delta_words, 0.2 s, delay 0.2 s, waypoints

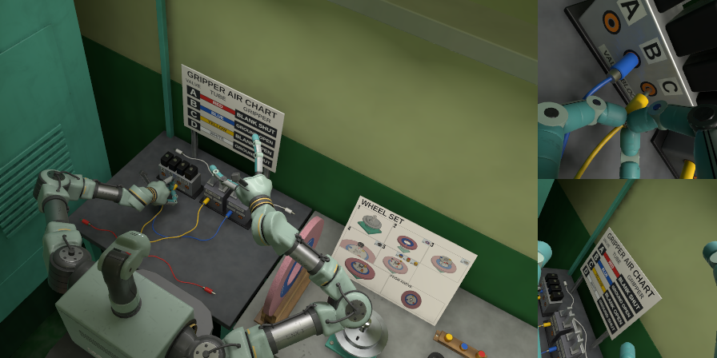R 29 1047 925, -30 7 95, 94 -13 31, 142, tips 0 -82 147, 71 41 147, -71 41 147. L -223 1585 1233, 39 62 68, 32 -78 54, 5, tips 0 8 130, 11 -3 133, -11 -3 133. Base. Camera 1637, 7 77 64, 100 -9 0

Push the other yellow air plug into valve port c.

R right 0 L right 6 away 10 close 5t500498500i490503494m510503494 B500500500
